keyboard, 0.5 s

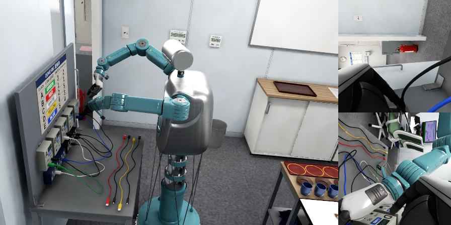R -405 824 1708, -59 73 -35, 50 0 -86, 14, tips 15 27 124, 15 67 125, 6 44 74. L -452 957 1707, -71 70 6, -2 6 -100, 0, tips 14 -36 124, 16 -57 126, 7 -45 62. Base. Camera 1138, 5 46 88, 99 -10 0

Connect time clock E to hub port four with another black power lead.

L> thumb 1 -7 -4 index 2 7 -4
